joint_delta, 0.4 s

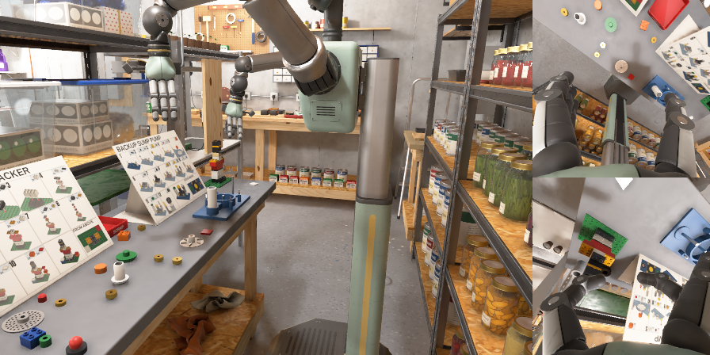R joints 114 59 -116 113 -69 5 20, 524 -290 233, 17 11 -98, -56 83 -1, 41, tips 0 -30 129, 23 103 129, 0 29 130, -23 100 131. L joints 155 52 -144 107 -84 34 -108, 464 387 398, 0 -1 -100, 54 -84 0, 126, tips 0 76 145, 23 -74 147, 0 -74 147, -23 -74 147. Torso joints 813. Base. Camera -95 1378 502, 25 -94 -25, -97 -26 1

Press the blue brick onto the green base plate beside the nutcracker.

R500492502500498500508500t500500500i500500500m500500500r500503497 L500505495495500498491500 B502514519
